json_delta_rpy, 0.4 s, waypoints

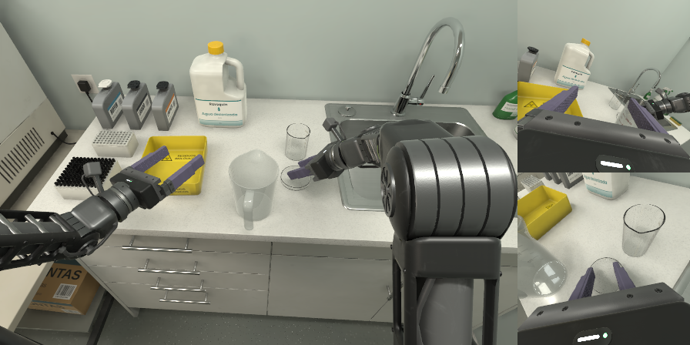R 618 -76 46, 41 53 -75, 79 -61 0, 42. L 522 214 173, 86 -50 -7, -47 -85 24, 110. Camera 52 5 634, 68 4 -73, 5 -100 0

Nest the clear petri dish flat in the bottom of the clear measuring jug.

{"right": {"position": {"x": 2.8, "y": 3.1, "z": -18.5}, "rotation": {"roll": 0.5, "pitch": 0.1, "yaw": 0.0}}, "left": {"position": {"x": 0.0, "y": -0.1, "z": 0.0}, "rotation": {"roll": 0.0, "pitch": -0.1, "yaw": 0.0}}}
